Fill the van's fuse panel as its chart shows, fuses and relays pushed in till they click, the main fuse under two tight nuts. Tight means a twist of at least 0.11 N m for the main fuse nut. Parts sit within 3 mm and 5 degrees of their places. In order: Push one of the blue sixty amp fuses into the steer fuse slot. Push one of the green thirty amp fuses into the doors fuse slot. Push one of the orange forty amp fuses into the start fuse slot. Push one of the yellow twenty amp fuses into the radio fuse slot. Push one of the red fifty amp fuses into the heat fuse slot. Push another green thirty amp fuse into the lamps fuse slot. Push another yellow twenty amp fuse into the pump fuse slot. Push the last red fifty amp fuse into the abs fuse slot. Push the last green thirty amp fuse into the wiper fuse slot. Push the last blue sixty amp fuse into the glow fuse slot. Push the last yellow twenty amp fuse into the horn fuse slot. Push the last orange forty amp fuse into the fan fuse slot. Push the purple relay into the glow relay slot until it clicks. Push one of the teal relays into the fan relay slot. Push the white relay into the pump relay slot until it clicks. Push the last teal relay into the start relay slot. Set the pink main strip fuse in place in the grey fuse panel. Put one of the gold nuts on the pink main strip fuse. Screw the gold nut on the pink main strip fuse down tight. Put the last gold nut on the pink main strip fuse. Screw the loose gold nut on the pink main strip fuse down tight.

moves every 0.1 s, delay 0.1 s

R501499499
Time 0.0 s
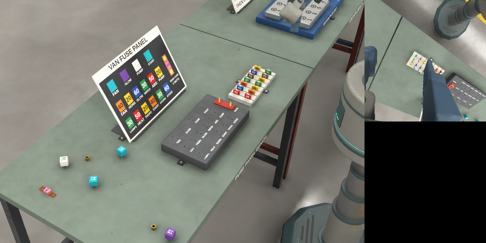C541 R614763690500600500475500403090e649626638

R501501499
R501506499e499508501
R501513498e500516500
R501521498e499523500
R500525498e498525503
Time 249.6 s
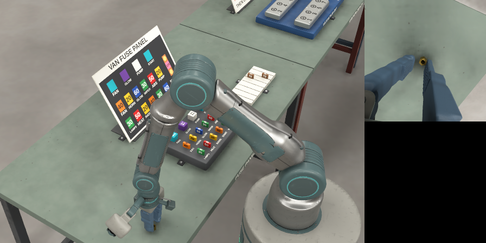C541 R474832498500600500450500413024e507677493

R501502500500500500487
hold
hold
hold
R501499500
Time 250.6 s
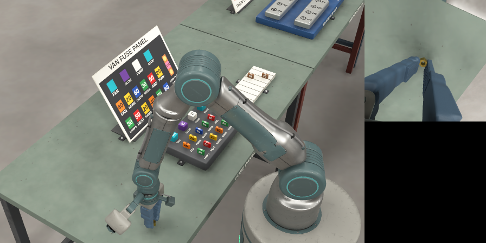C541 R475825498500600500450500413014e513672493

R519463545500503500500
R524480557500504500500
R526491562500505499500
R527498563500505499500
R527499563501504499500
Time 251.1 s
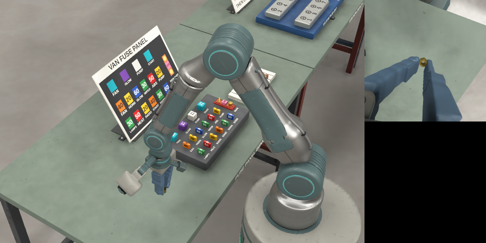C541 R484809521499600500445499416014e529661504

R527500563501504500500
R527500563501504500500
R527499563501505499500
R527499562501505499500
R527500562501505499500
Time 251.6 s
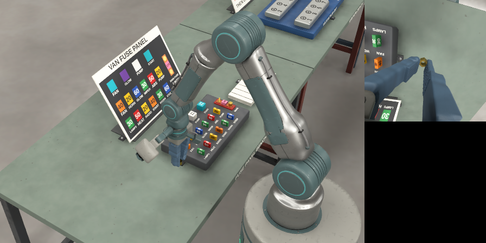C541 R498809555500600499439499421014e538663524

R527500563501504500500
R527500563501504499500
R526499563501504499500
R526499562501504499500
R527499562501504500500
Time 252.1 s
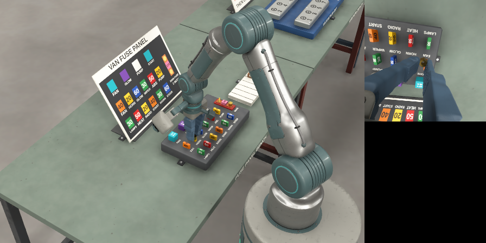C541 R510809583500600499434499425014e544668537

R527500562501505500500
R527500562502505500500
R526499562502504499500
R526499562501504499500
R526499562501504499500
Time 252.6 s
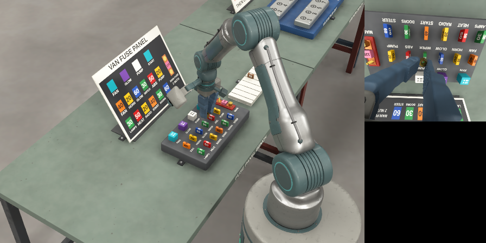C541 R524809617500600499428499431014e553679556

R526500560501505500500
R523499554501504500500
R520501544501503500500
R513506528
R506510513501501500500
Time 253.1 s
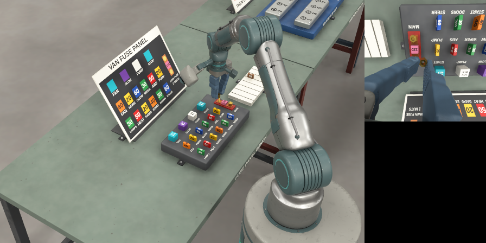C541 R535809642500600499424499435014e558691567

R502508504
hold
hold
R500499498501500500500
hold
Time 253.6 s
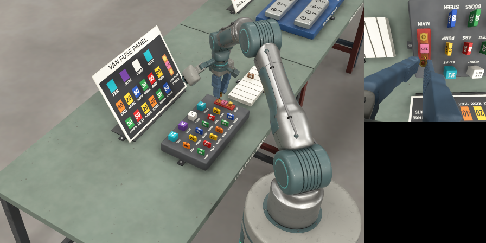C541 R537813646500600500423500436014e558695569

hold
R500500498
R499503498499500501500
R499504498
R500503499
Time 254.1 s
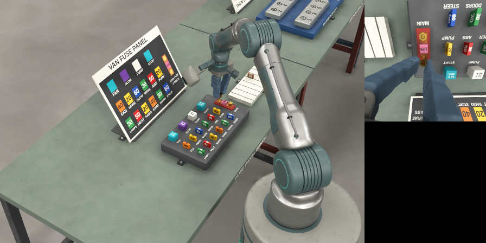C541 R536813646500600500423499436014e558695569

R501502498
R501503498
R500507498
R500509499500504500500
R501505501501522500500
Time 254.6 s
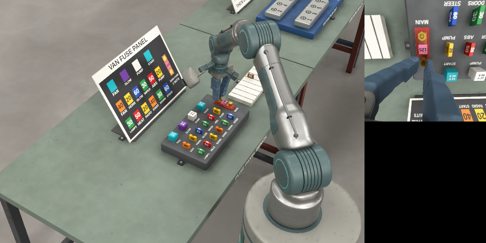C541 R536816646499600499423499436014e558697570

R502501503501543500500
R503499503501555500500
R504499503500558500500
R505499502500558500500
R506499501500558499500
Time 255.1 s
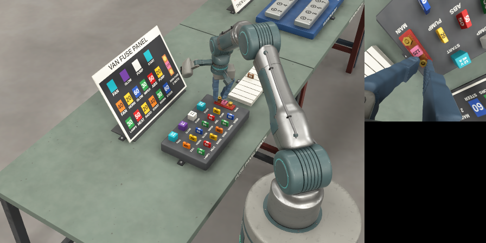C541 R537818648499600500400499499014e558699571

R506499499500558499500
R506499498500558499500
R506499497500558500500
R505499496500558500500
R505499495500558500500
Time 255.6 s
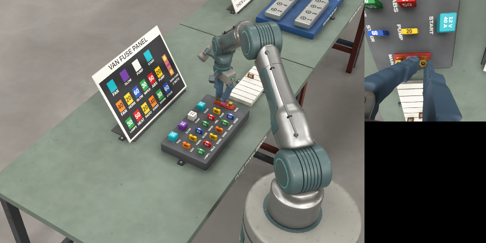C541 R540818648500600500454500589014e560698571

R504499495500554500500
R502499496499535500500
R501499497499515500500
hold
hold
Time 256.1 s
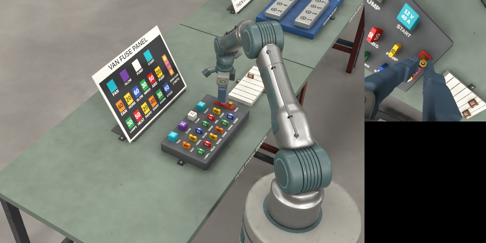C541 R541818647500600500515500599014e560697571

R500499499500499500510
R500499499500499500506
hold
hold
hold
hold
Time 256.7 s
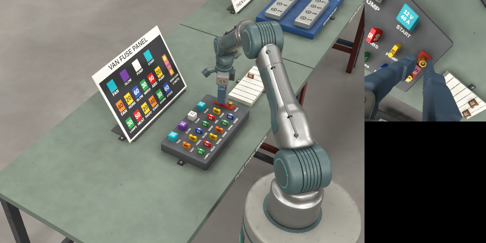C541 R541818647500600500514500599020e560697571

R500498499500496500500
R499497502500475500500
R496495504500452500500
R494495504501438500500
R493497502501435500500
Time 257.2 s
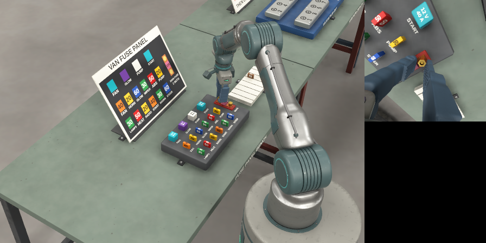C541 R539817649500600500461500592020e560698572

R494498499500435500500
R494499497500436500500
R494499495500436500500
R494498494500435500500
R496498493500435500500
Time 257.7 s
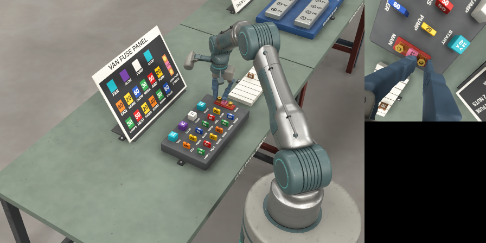C541 R536817648500600500401500516020e558699571

R497498492500435500500
R499499491500436500500
R501499491500436500500
R503501493499436500500
R505502495499439500492
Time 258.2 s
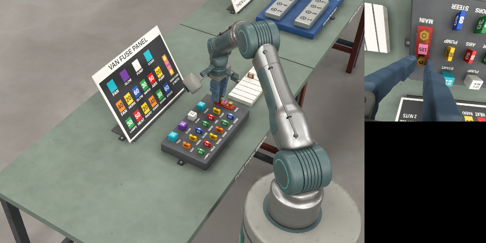C541 R535817644500600501443500418020e557696570

R503502497500460500500
R502500498500483500500
hold
R500498499500505499500
R500498501500526500500
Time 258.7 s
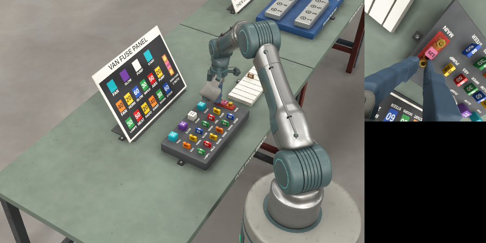C541 R536818644500600500485500401014e558696570

R499498503500549500500
R500498505500562500500
R501498505501565500500
R502498505501565500500
R503498504501565500500
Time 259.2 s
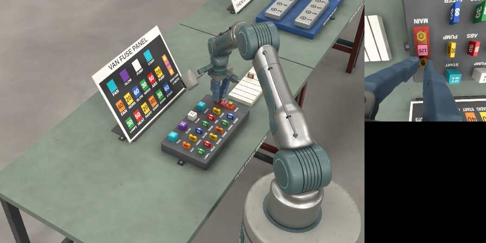C541 R536818646500600500415500448014e558698571

R505498503501565500500
R506498502501565500500
R506498501501565500500
R506498499501564500500
R506498498500564500500
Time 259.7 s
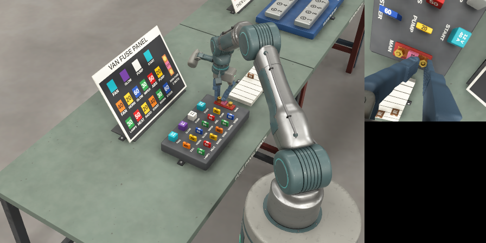C541 R538818648500600500416500554014e559699572

R506498497500565500500
R506498495500565500500
R505498495501561500506
R503498496500540500500
R501498497500517500500
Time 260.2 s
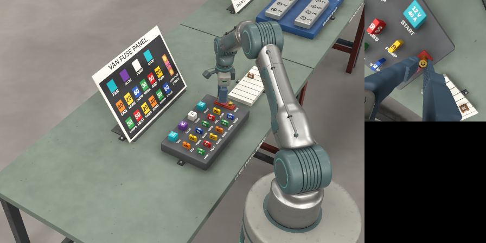C541 R541818647500600500508500600014e560698571

hold
R500499498500495500500
R498497502500474500500
R496496505500452500500
R494496504500438500500
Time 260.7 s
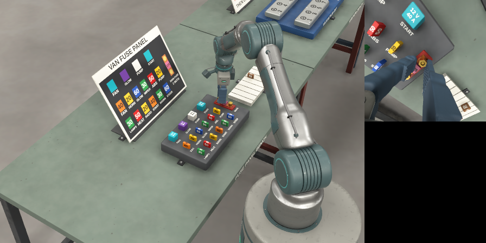C541 R541818648500600500493500600020e560698571

R494497501500435500500
R493498499501435500500
R493498498501436501500
R494498495500435501500
R495498494500435500500
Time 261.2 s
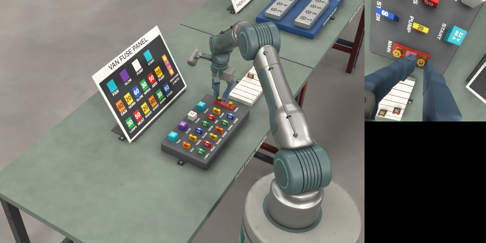C541 R537817649500600500407500538020e558699572

R496498492500435500500
R497498492500436500500
R499498491500436500500
R501499491500436500500
R503501493500435500500
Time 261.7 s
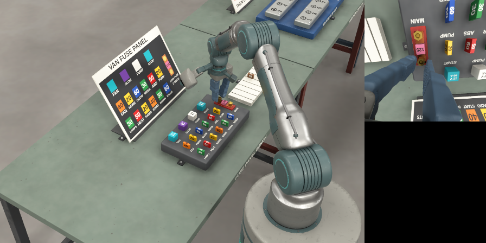C541 R535817645500600500426500433020e557697570

R504503495500439499492
R504503497500460499500
R502500498
R501498498499498500500
R500498499500505500500
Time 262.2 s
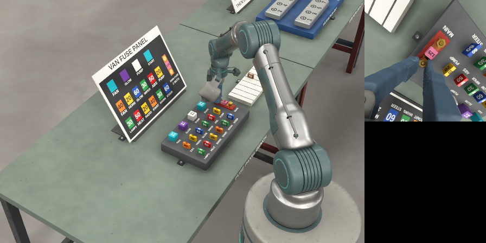C541 R536818644500600500486500401014e558696570

R500498501500525500500
R499498503500548500500
R500498505500563500500
R501498505501566500500
R503498505501565500500
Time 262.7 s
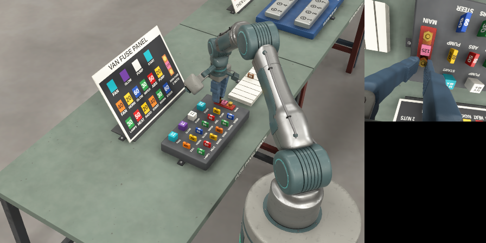C541 R536819646500600499429500430014e557698571

R504498504501565501500
R505498503501565501500
R506498502501565500500
R506499500500564500500
R506499499500565500500
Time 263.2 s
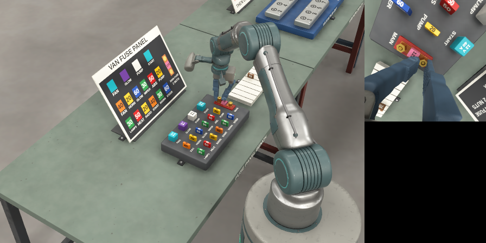C541 R538818648500600500406500534014e559699572

R506499497500565500500
R506499496500565500500
R505499495500565500500
R504499494500561500500
R502499495500540500500
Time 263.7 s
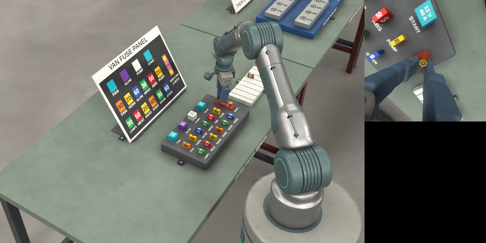C541 R541818647500600500500500600014e560698572

hold
hold
R500499499500500500500
hold
hold
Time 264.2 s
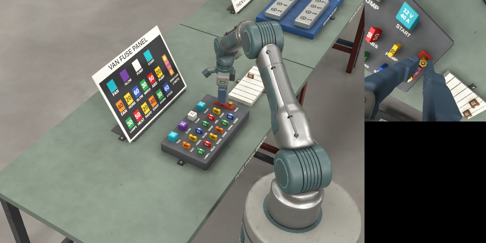C541 R541818647500600500515500599014e560698571

hold
R499499499500499500506
hold
hold
hold
R499499500500486500500
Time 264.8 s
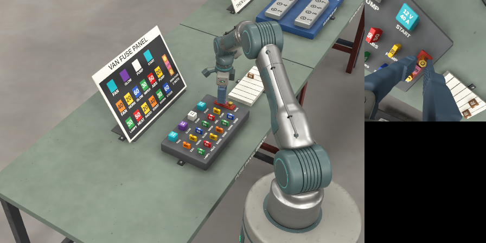C541 R541818647500600500514500599020e560698571

R497497503500463500500
R495496505501443500500
R494496503501436501500
R494497500500435501500
R494498498500435500500
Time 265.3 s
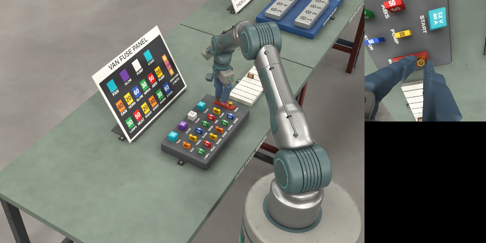C541 R539817649500600500442500581020e559699572

R493498496500435500500
R493498494500435500500
R495498493500435500500
R497499492500436500500
R499499492500436500500
